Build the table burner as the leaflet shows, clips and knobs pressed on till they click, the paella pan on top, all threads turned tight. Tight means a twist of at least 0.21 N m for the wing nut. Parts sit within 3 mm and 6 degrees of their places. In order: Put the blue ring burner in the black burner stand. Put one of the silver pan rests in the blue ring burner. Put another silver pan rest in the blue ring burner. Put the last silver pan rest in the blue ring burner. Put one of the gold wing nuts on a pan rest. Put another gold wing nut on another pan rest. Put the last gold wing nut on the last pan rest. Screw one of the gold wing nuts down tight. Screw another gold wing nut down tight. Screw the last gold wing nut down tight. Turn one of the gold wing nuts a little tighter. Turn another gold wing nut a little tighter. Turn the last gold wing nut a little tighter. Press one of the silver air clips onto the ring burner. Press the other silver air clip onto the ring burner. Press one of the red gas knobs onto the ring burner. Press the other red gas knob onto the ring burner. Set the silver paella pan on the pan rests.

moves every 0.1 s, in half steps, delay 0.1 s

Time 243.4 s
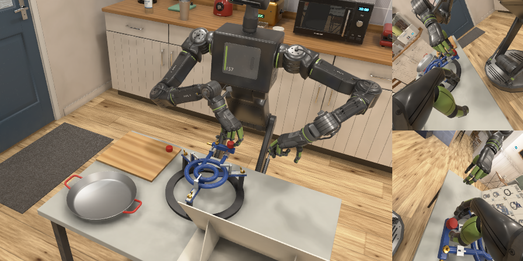C534 R539704539499600500577501436043t515518624i524576625m507576625r490541565l479539559e465686595 L589700507500600503592501461066t515494624i523413625m506413625r490460566l478461560e665650543

R390498545500488500500r500499501
R380520550500488500500
R382530548500488500500
R384538547501488502500
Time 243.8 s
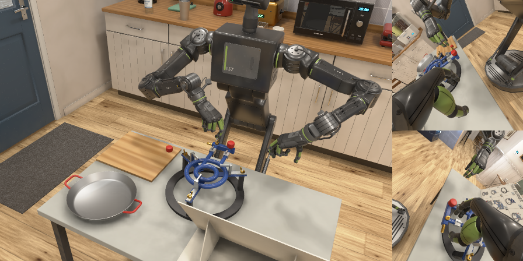C534 R521702546499600500581501441044t515518624i524576625m507576625r490540566l479539559e450682610 L589700507500600503592501461066t515494624i523413625m506413625r490460566l478461560e665650543

R385544546501488502500
R387552545500488500500
R393556543500490500500
R405560536501492502500
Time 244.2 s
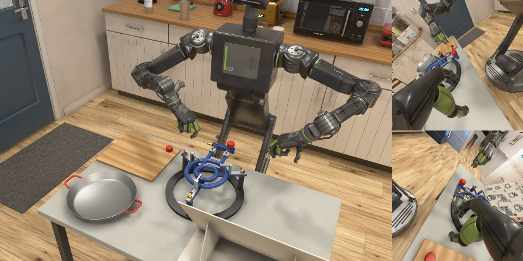C534 R496710556499600500586501449044t515518624i524576625m507576625r490540566l479539559e440678633 L589700508500600503592501461066t515494624i523413625m506413625r490460566l478461560e665650543

R424560528501492502500
R454548518
R477534509
R492518503
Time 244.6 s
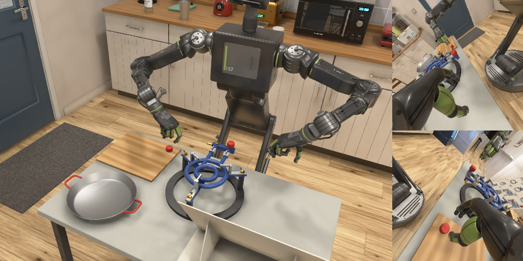C534 R476723563499600500589501454044t515517624i524576625m507576625r490540566l479539559e438676644 L589700508500600503592501461066t515494624i523413625m506413625r490460566l478461560e665650543

hold
hold
R501500502
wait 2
R501500502
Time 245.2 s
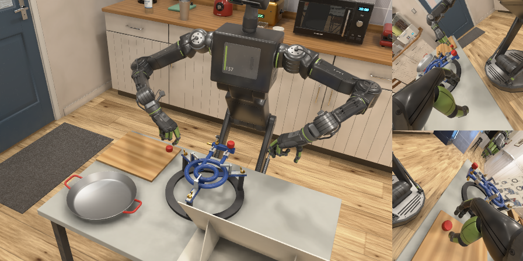C534 R475726564499600500589501454044t515517624i524576625m507576625r490540566l479539559e438676645 L589700508500600503592501461066t515494624i523413625m506413625r490460566l478461560e665650543

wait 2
R501520502500498500500
R504540502
R502544503502500499500
R501538502t500501500
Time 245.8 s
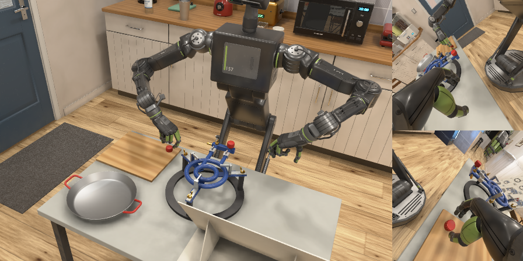C534 R476731564499600500589501455044t515517624i524576625m507576625r490540566l479539559e439678645 L589700508500600503592501461066t515494624i523413625m506413625r490460566l478461560e665650543

R500530500t501505500i499498500m500498500r500500499
R501522502t500501500i499500500m499500500r501500500
R501512502t500505500i500497500m500497500r500500499
Rt500499500i500499500m500499500r500500501
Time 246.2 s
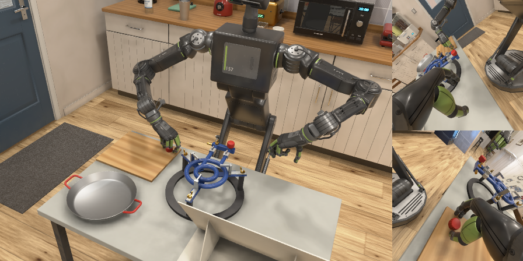C534 R476737564499600501589501455041t515520624i523576625m506576625r490540566l479539559e440680644 L589700508500600503592501461066t515494624i523413625m506413625r490460566l478461560e665650543

hold
Rt500504500i500496500m500496500
Rt500504500
R498500501i500496500m500496500
Rt500504500i500496500m500496500
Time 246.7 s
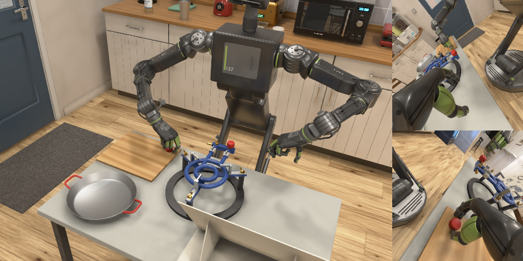C534 R476737564499600501589501455036t515522624i523573625m506572625r490540566l479539559e441681644 L589700508500600503592501461066t515494624i523413625m506413625r490460566l478461560e665650543

Rt500504500i500496500m500496500
Rt500504500i500496500m500496500
Rt500504500i500496500m500496500
Rt500499500i500501500m500496500
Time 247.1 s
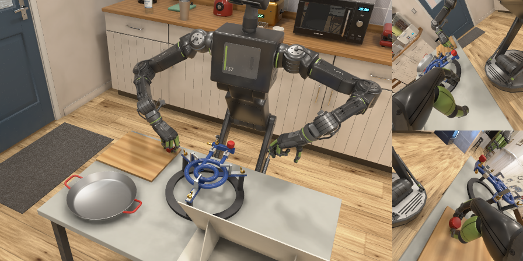C534 R476737564499600501589501455026t515526624i523568625m506567625r490540566l479539559e441680645 L589700508500600503592501461066t515494624i523413625m506413625r490460566l478461560e665650543

Rt500499500i500501500m500495500
Rt500505499i500498500m500499500r500500499
Rt501512497i500495499m500498499r500500497l500501498
Rm500499499l501500497
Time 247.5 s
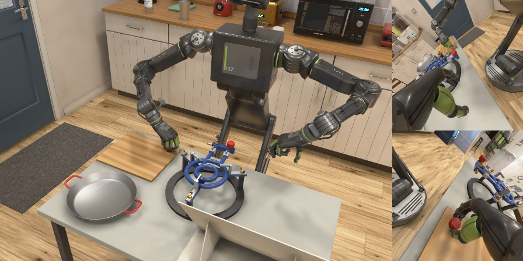C534 R476737564499600501589501455025t515526625i524567625m506564626r490540566l479539559e441680645 L589700508500600503592501461066t515494624i523413625m506413625r490460566l478461560e665650543

Rt500508498r500500497
Ri499495499m500496498r500500497l501500498
Rt501508498i499494499m500495498r500500497l500500498
Rt501509498r500500497l500500498
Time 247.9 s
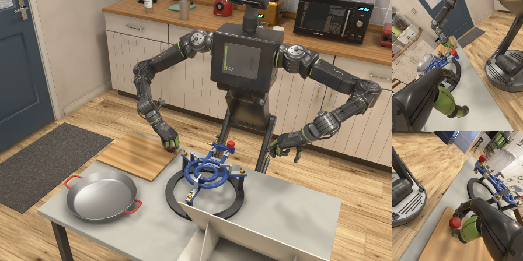C534 R476737564499600501589501455022t515529624i524567625m506565625r490540563l479539556e441680645 L589700508500600503592501461066t515494624i523413625m506413625r490460566l478461560e665650543

Rr500500497l500500498
R501498502l500501498
R501488502t501510497r500501497l500501498
R503472500t501511497i499494498l500501498
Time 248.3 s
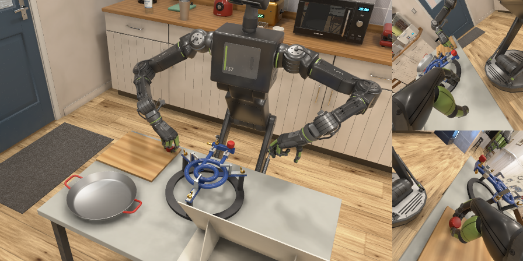C534 R476737564499600501589501455022t515529624i524566626m507565625r490540559l479539554e441680645 L589700508500600503592501461066t515494624i523413625m506413625r490460566l478461560e665650543

R516450495l500501498
R535434490500504500500m499495498r500501499
R556430482499506498500l500501499
R574432476500508497500r499501499
